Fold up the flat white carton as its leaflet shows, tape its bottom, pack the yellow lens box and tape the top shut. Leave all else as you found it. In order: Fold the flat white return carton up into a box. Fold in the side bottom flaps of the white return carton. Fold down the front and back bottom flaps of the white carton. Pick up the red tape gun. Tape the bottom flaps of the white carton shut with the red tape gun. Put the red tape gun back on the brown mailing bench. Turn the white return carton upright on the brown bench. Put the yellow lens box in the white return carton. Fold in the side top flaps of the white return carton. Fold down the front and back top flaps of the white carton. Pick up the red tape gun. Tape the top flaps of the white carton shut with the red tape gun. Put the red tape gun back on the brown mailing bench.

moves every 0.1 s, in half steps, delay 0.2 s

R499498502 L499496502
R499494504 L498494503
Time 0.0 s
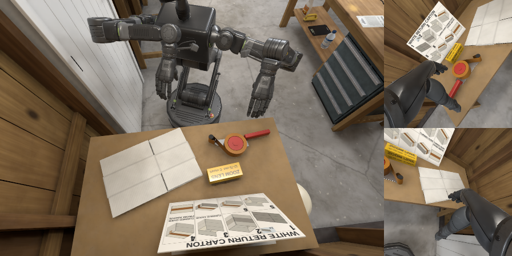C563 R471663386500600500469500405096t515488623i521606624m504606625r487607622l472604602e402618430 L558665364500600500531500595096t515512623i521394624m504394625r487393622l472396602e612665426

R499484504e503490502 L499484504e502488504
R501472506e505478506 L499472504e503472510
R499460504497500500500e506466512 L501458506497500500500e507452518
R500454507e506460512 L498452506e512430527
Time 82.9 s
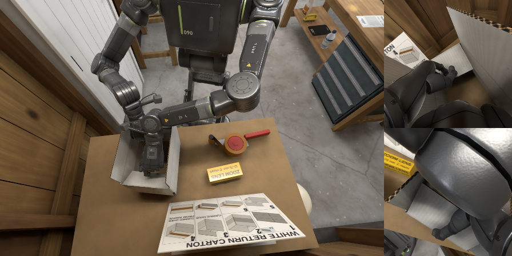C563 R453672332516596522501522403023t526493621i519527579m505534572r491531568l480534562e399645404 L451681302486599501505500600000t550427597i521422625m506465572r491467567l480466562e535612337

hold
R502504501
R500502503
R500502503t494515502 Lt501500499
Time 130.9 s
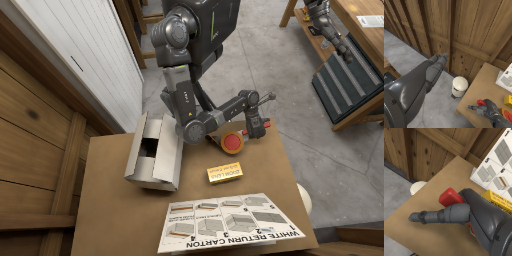C563 R575711348522597504521500402020t586497602i519531579m505532576r492527576l480540600e492656329 L611627387473581448411500546030t555396575i527357596m505347602r482355597l460377585e624602498

hold
hold
Rt485500509i500502496m500501495r499500493l502501498
Rt484511512l503497494
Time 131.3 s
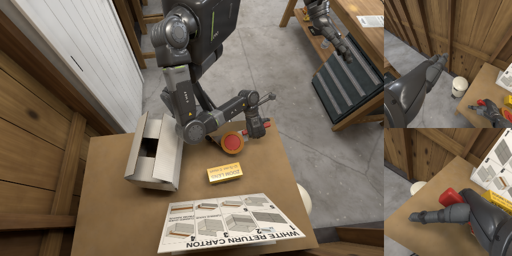C563 R575711348522597504521500402021t586497602i520533576m505532576r492528576l481531593e492656329 L611627387473581448411500546030t555396575i527357596m505347602r482355597l460377585e624602498

Rt482526514r499499493
Rt479529512l503497494
Rt477534506l503498495
Rt475535500l502499495
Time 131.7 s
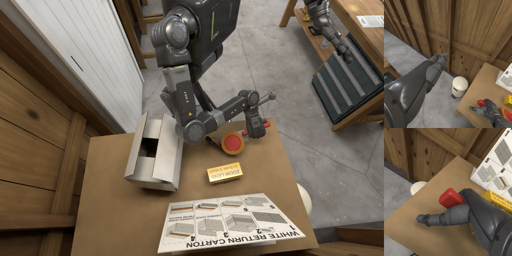C563 R575711348523597504521500402007t569511616i520534574m505532575r491527573l482529588e492656329 L611627387473581448411500546030t555396575i527357596m505347602r482355597l460377585e624602498

Rt476535495i500500497r500500495l502499496
Rt486533488l502499495
Rt493531483
Rt495529480
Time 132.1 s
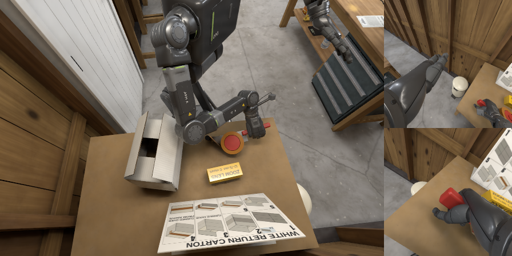C563 R575711348523597505521500402000t541541620i519534575m505532575r491528574l482528584e491656329 L611627386473581448411500546030t555396575i527357596m505347602r482355597l460377585e624602498

Rt495526479l502500498
hold
hold
hold
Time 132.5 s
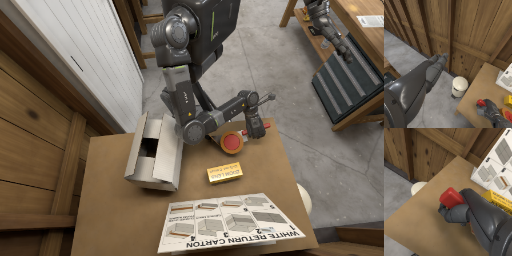C563 R575711348523597505521500402000t538558607i519535575m505533575r491528574l482528582e491656329 L611627386473581448411500546030t555396575i527357596m505347602r482355597l460377585e624602498

hold
hold
R497494500
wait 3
R497458500
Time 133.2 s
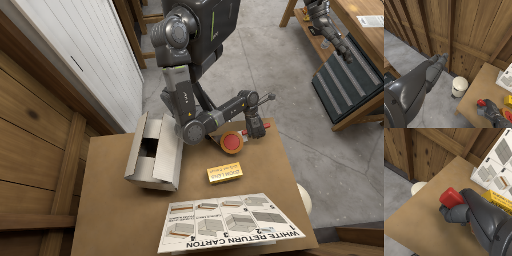C563 R575711348523597505521500402000t538560604i519535575m505533575r491528574l482528582e491656329 L611627386473581448411500546030t555396575i527357596m505347602r482355597l460377585e624602498

R497420500
R498392499e521472476
R497398500e524472478
R497430500e521480486
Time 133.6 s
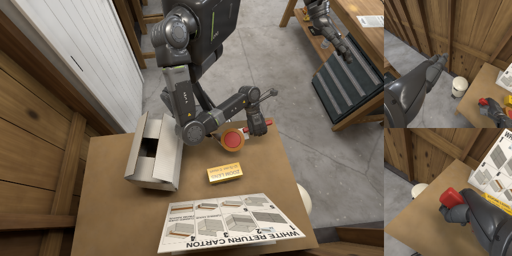C563 R575699348524597505521500402000t538560604i519535575m505533575r491528574l482528582e492653326 L611627386473581448411500546030t555396575i527357596m505347602r482355597l460377585e624602498

R497468500
hold
hold
hold
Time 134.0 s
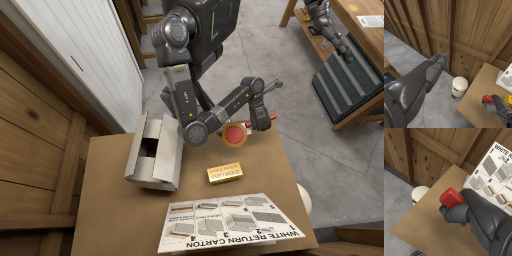C563 R575690348523597505521500402000t538560604i519535575m505533575r491528574l482528582e494651324 L611627386473581448411500546030t555396575i527357596m505347602r482355597l460377585e624602498

hold
R499498502
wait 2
R497496500499500504500
R497496500498500506500
hold
R500490500498498503500
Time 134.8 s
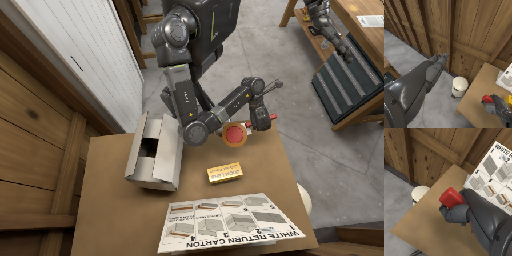C563 R575691348523597505521500402000t538560604i519535575m505533575r491528574l482528582e494651324 L611627386473581448411500546030t555396575i527357596m505347602r482355597l460377585e624602498

R514458501495492494500
R532420504491486485500
R541396506489480479500e525470481
R542392507487478477500e524466478
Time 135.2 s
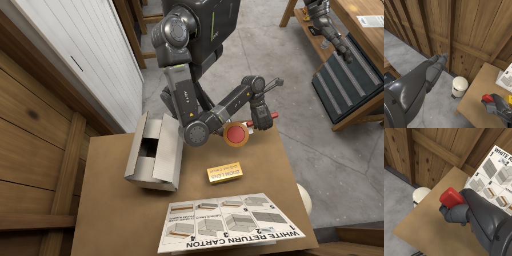C563 R578684348528596503526496403000t538560604i519535575m505533575r491528574l482528582e496649323 L611627386473581448411500546030t555396575i527357596m505347602r482355597l460377585e624602498

R541394506487480477500e525464477
R542396507487480477500e529464479
R544394508487480477500e526466479
R544394506487480477500t504515489e525464481
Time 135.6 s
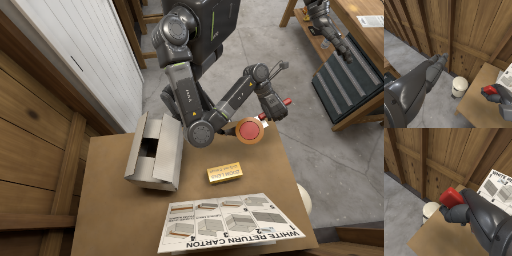C563 R587663350544590501537483409000t538560604i519535575m505533575r491528574l482528582e501643319 L611627386473581448411500546030t555396575i527357596m505347602r482355597l460377585e624602498

R544392506487478477500l502500498e523462483
R542394504487478477500l502500497e519460479
R541394506488480476500t500515490e519460482
R541394506487480475500t499514491l502499497e519460485
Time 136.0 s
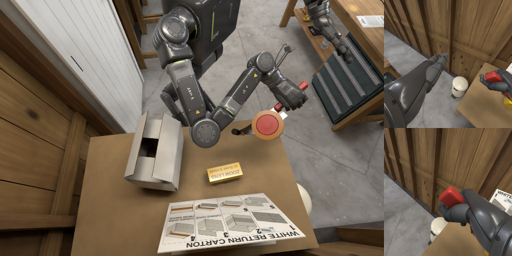C563 R597643351558581502546469417000t544561602i520535575m505533575r492528574l482528581e505636316 L612627386473581448411500546030t555396575i527357596m505347602r482355597l460377585e624602498

R542394507485478476500e518460486
R544396506485478476500e517458485
R542396504487480477500e515462487
R542396504488480476500e516462489
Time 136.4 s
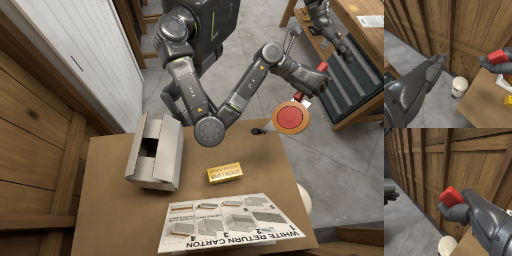C563 R607622352571570505550454427000t545562601i520535575m505533575r492527574l482527580e509628314 L611627386473581448411500546030t555396575i527357596m505347602r482355597l460377585e624602499

R542394504488480476500e514462488
R542394504487478475500e516460492
R542396504485478476500e518460493
R539402505487480477500e518464496
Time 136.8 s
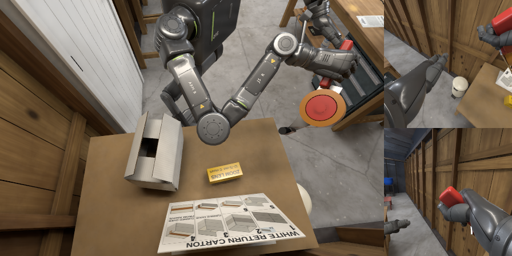C563 R616602353581557511551441438000t545562601i520535575m505532575r492527574l482527579e512621312 L612627386473581448411500546030t555396575i527357596m505347602r482355597l460377585e624602499

R525434504491488485500e512476497
R509470502e506490499
Re501496498
R496496499497500500500e498500499
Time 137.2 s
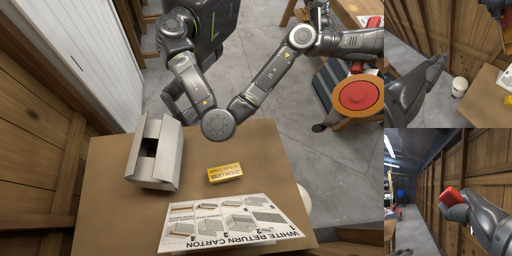C563 R623589354586549516549432445000t545563601i520535575m505532575r492527573l482527579e515617312 L612627386473581448411500546030t555396575i527357596m505347602r482355597l460377585e624602499

Re496494495
R496496499496500499500
hold
hold
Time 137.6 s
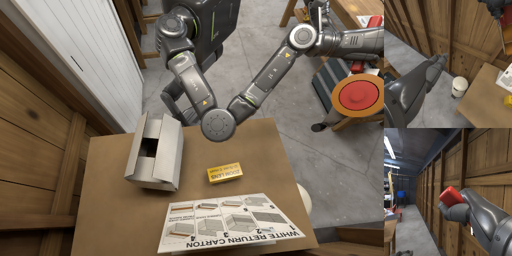C563 R623589354586548516548432446000t545563600i520535575m505532575r492527573l482527579e515617312 L611627386473581448411500546030t555396575i527357596m505347602r482355597l460377585e624602499

hold
hold
R494496501496500502500
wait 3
B500500498
B500501493
B500502484
B499503475
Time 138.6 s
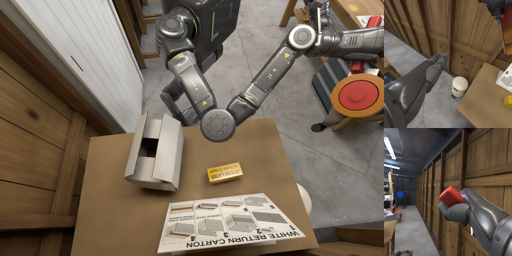C563 R622589353586548515548431446000t545563600i520535575m505532575r492527573l482527579e514617312 L611627386473581448411500546030t555396575i527357596m505347602r482355597l460377585e624602498

B499504466
B499505458
B499506451
B499507443
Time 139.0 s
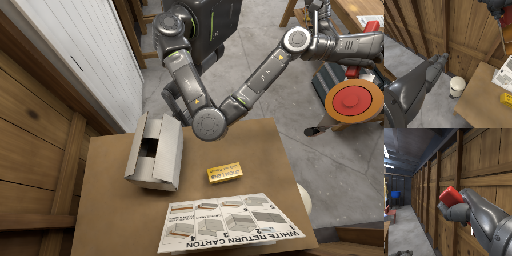C563 R616589346587548508543431442000t545563600i520535575m505532575r492527573l482527579e504617314 L608627379469581450415500553030t555396575i527357596m505347602r482355597l460377585e631602488

B499508437
B499509431
B498509426
B498509422
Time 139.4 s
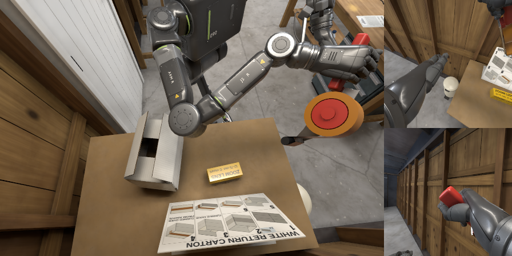C563 R602589332587548494533431435000t545563600i520535575m505532575r492527573l482527579e485617320 L600627366461581456426500567030t555396575i527357596m505347602r482355597l460377585e641602469

B499510419
B499510417
B499510415
B499510414
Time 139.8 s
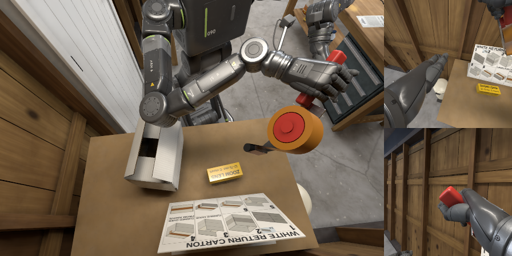C563 R580589317584548474517431430000t545563600i520535575m505532575r492527573l482527579e462617332 L585627351452581466443500582030t555396575i527357596m505347602r482355597l460377585e649602441

B499511415
B498511415
B498510418
B499509422
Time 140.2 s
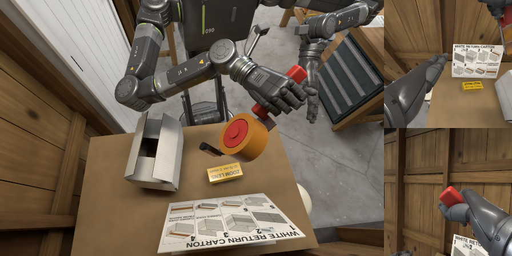C563 R552589307575548454499431427000t545563600i520535575m505532575r492527573l482527579e442617351 L566627338445581479465500594030t555396575i527357596m505347602r482355597l460377585e650602409

B499509426
B499509430
B499508436
B499507442
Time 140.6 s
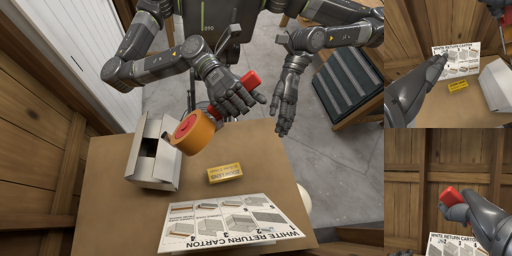C563 R526589304562548438483431429000t545563600i520535575m505532575r492527573l482527579e429617371 L547627332442581492487500599030t555396575i527357596m505347602r482355597l460377585e645602383

B499506449
B499505457
B499504464
B499503473
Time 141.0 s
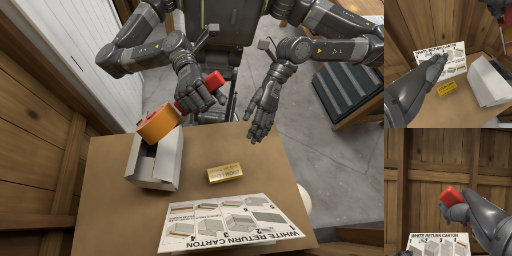C563 R507589305551548429472431433000t545563600i520535575m505532575r492527573l482527579e423617386 L532627329441581502503500600030t555396575i527357596m505347602r482355597l460377585e638602365

B499502482
B500501491
B501499512
B502498525
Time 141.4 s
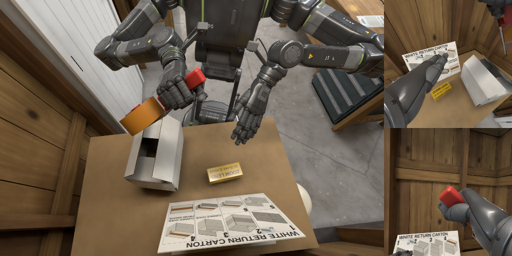C563 R499589307546548425467431435000t545563600i520535575m505532575r492527573l482527579e421617393 L525627329442581506510500599030t555396575i527357596m505347602r482355597l460377585e634602359

B501498520
hold
hold
hold
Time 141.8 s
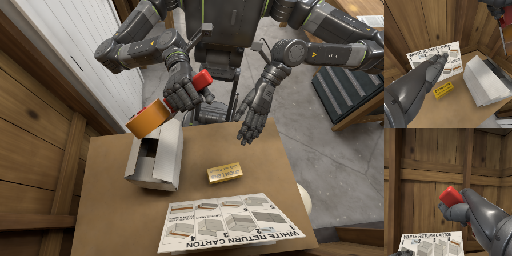C563 R504589306550548428470431434000t545564600i520535575m505532575r492527573l482526579e422617388 L530627329441581503506500600030t555396575i527357596m505347602r482355597l460377585e637602364

hold
hold
hold
hold
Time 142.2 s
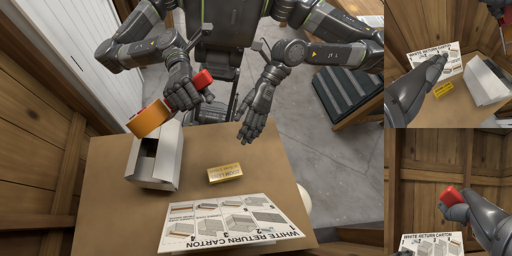C563 R504589306549548427470431434000t545564600i520535575m505532575r492527573l482526579e422617388 L529627329441581503506500600030t555396575i527357596m505347602r482355597l460377585e637602363

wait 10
R496498482501496496500 L476484505491514498500
R493500460501492486500 L455470506484528498500
R489502446502490481500 L441466505478536499500
R485502448500490480500 L441474505478536499500
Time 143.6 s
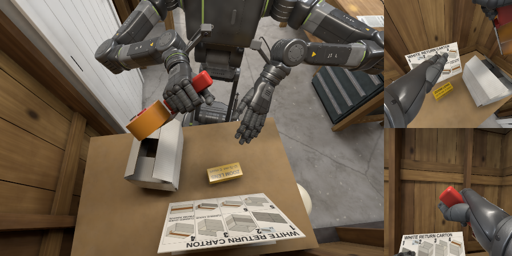C563 R504589302554545429468433433000t545564600i520535575m505532575r492527573l482526579e423618388 L526625330442582504515505599030t555396575i527357596m505347602r482355597l460377585e635602361

R482502451500490480500e507514500 L443482509478536499500
R483504454503488480500e506510499 L441486511477536497500
R480502457502488481500e504504498 L443492509477536497500
R477504457502488481500e504502498 L443498509477538497500
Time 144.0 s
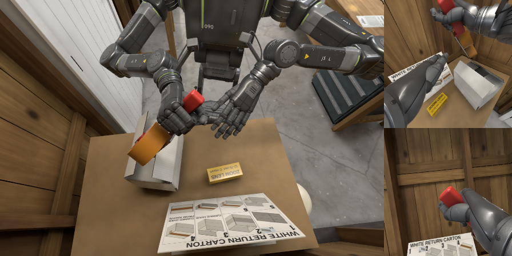C563 R501590291565537434463439430000t545564600i520535575m505532575r492527573l482526579e425622387 L514621330445583506538519590030t555396575i527357596m505347602r482355597l460377585e628601356

R472506458502490481500e500498500 L444504507478536499500
R469508461505490481500e497494500 L444508507480536497500
R466508466505488481500e493486500 L443514509480536497500
R462508468503488482500e487476500 L443514509478536499500
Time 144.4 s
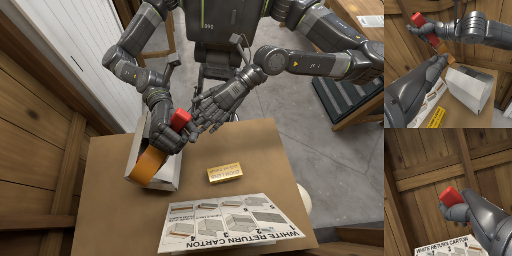C563 R497592283575528440460446426000t545564600i520535575m505532575r492527573l482526579e426623387 L503622332448585507560530574030t555396575i527357596m505347602r482355597l460377585e621602352

R459508471503488482500e483466499 L443520509478536499500
R458510473506488482500e483462499 L444524507478536499500
R455508476506486482500e480450500 L444528507478536499500
R452508481506486482500e480438500 L444532507478536499500
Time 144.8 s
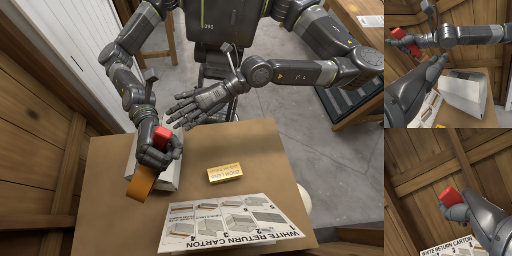C563 R489594276583518448460455420000t545564600i520535575m505532575r492527573l482526579e424618387 L492626333452587507577538552030t555396575i527357596m505347602r482355597l460377585e612602348

R447508484508488483500e480432497 L444538507478536499500
R446512489511484483500e484430498 L443542509478536499500
R439514491511484483500e490438497 L444550510478536499500
R442508496508486483500e498450493 L444554510477536497500
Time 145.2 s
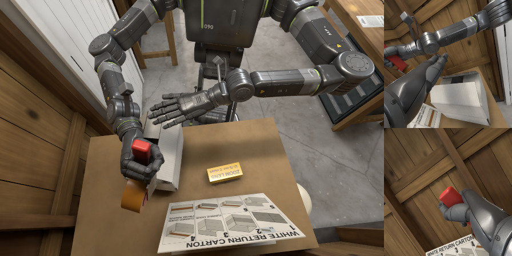C563 R480596273590509456462464415000t545564600i520535575m505532575r492527573l482526579e420608387 L481634334455589507587542526030t555396575i527357596m505347602r482355597l460377585e602603344

R440510499509486485500e502460491 L445566509477536497500
R446508501508486486500e506470492 L448566508478534499500
R466504504506490492500e506486492 L468544506486522499500
Re506494492 L489516504493510500500
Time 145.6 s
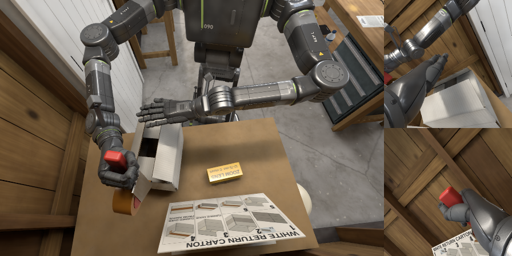C563 R468598272594499466467474410000t545564600i520535575m505532575r492527573l482526579e419600387 L470647335458590504590543498030t555396575i527357596m505347602r482355597l460377585e589611343

hold
hold
hold
hold
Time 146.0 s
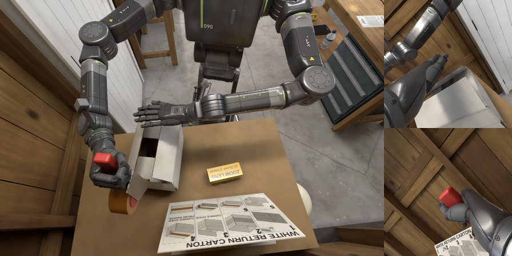C563 R466599272595498468468475408000t545564600i520535575m505532575r492527573l482526579e419600386 L468649335458591504590542492030t555396575i527357596m505347602r482355597l460377585e587613343

R502496501 L500498503
R503494502
R506494502499500502500
hold
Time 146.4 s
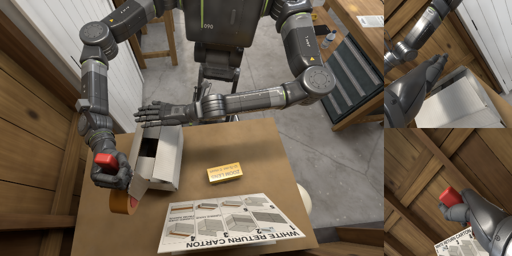C563 R466599272595498467468475408000t545564600i520535575m505532575r492527573l482526579e420600386 L468649335458591504590542493030t555396575i527357596m505347602r482355597l460377585e587613343

R505496504
hold
hold
L493524502500502500500
L483552502
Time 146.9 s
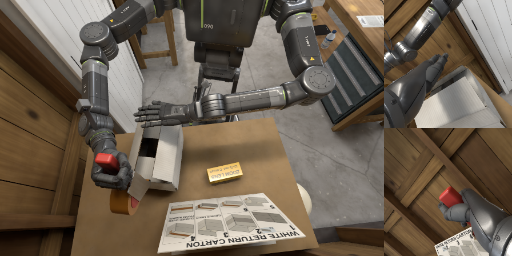C563 R466599272595498468468475409000t545564600i520535575m505532575r492527573l482526579e420600386 L468649335458591504590542493030t555396575i527357596m505347602r482355597l460377585e587613343

L475570503500502500500
L475566503499502502500
L485556503
L499548502
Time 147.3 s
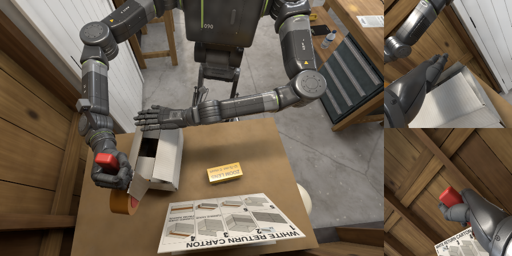C563 R466599272595498467468475409000t545564600i520535575m505532575r492527573l482526579e420600386 L464659335458591504590542491030t555396575i527357596m505347602r482355597l460377585e581621345

L517544501e507528510
L533552500e520532513
L538564499t501500500e522540517
L534574501
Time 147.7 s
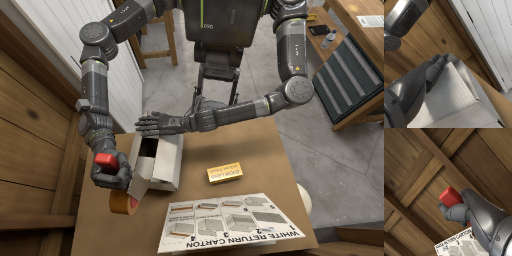C563 R466599272595498467468475409000t545564600i520535575m505532575r492527573l482526579e420600386 L464669335457590504590543491029t555396574i527356596m505347602r482355597l460377585e582628347

L522566501t500500501i500500501
L510552503t501501502i500501502
L505542504r500501502l499502502
L505540504t502502502r500502503
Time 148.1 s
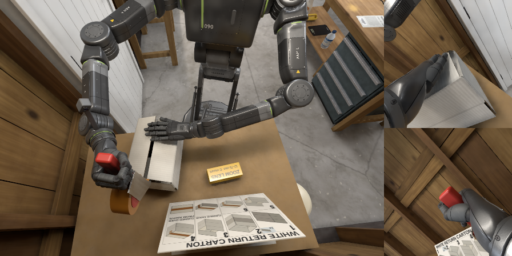C563 R467598272595498468468475409000t545564600i520535575m505532575r492527573l482526579e420600386 L469680334456590504589544491030t555395573i527354594m505346601r482354596l460376583e585636351

L503530502m500501502l499503503
Lt502502502i500503504r500501501
Lm500502503l500502503
Lm500501501r500501501
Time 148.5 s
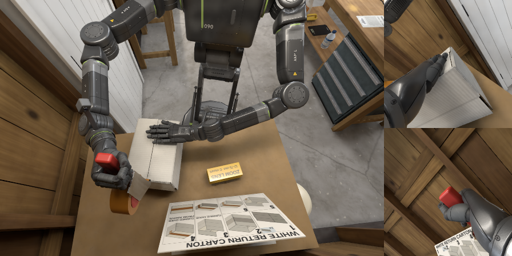C563 R467598272595498467468475409000t545564600i520535575m505532575r492527573l482526579e420600386 L469684334455589504589545491031t555396574i527355595m505345600r482354596l460377585e584639353

Li499502502r500502503
Li499502502r500503503l500501501
Lm500502502r500502502l501502502
R500514503499500502500 L505512504i499503503m499503503
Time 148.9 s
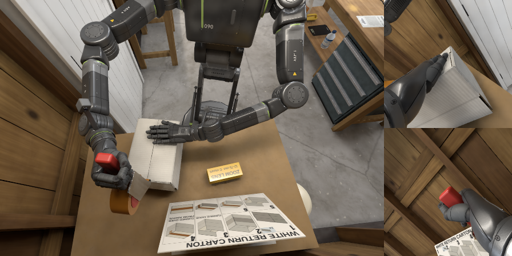C563 R467598272595498468468475409000t545564600i520535575m505532575r492527573l482526579e420600386 L469684334455589504589545491031t555396574i527355596m505345600r482354596l460378586e584639353

R499546502496498499500 Li499504504r500503503l500501501
R497574500494496498500 Lm499503503
R497582500494496498500 Lm500503503
R499572512501498498500e511536496 Lm500503503l501500500
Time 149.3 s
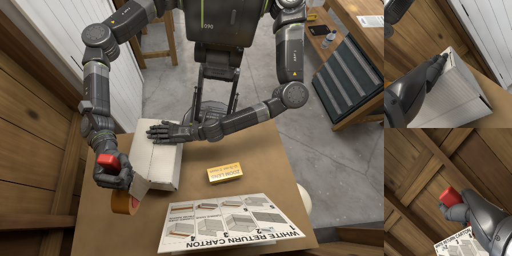C563 R466605272595496468468474409000t545564600i520535575m505532575r492527573l482526579e422606385 L469684334455589504589545491030t555396575i527356596m504346601r482355597l460378586e584639353

R503558532511498499500e478516519 Lm500503504
R502532540516500499500 Li499503504m500504505
R504514528
Lm500503504
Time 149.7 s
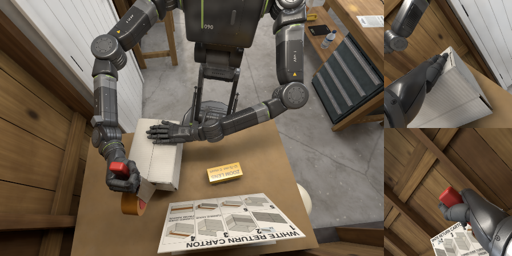C563 R466618275595495470470477408000t544564600i520535575m505533575r492528574l482526579e420611388 L469684334455589504589545491030t556396575i527357596m504346601r482355597l460378586e584639353

Rt502512491 Lm500503504l500500499
R504498501507500500500t503512490 Lr500502503
Lm500502502
Ll499500500
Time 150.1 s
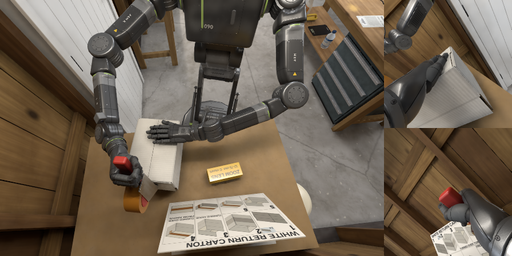C563 R466620277595495470470477407000t545564600i520535575m505533576r491528575l482527580e419611388 L469684335455589504589545491030t556396575i527356597m504346602r482355597l461378585e584639353

R502492504t501512491 Lr500502502l500500501
R503474502 Lt500501501i500503503m500503503
R503454502 Lm500504504
R503444502
